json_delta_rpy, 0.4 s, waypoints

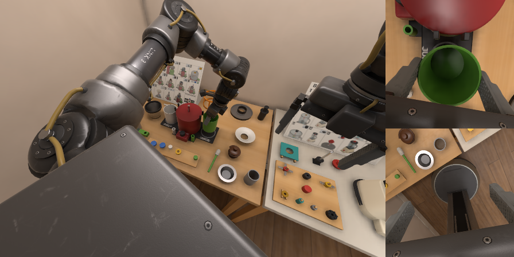R 380 -19 432, 0 0 -100, 0 -100 0, 110. L 529 322 141, -4 25 -97, 99 15 0, 79. Base. Head 43 52. Camera 106 52 673, 45 42 -78, 68 -73 0

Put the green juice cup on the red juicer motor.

{"right": {"position": {"x": -0.3, "y": -0.6, "z": 0.0}}, "left": {"position": {"x": -1.0, "y": 1.4, "z": -26.2}, "rotation": {"roll": -0.1, "pitch": -0.2, "yaw": 0.0}, "grip": 0.68}}
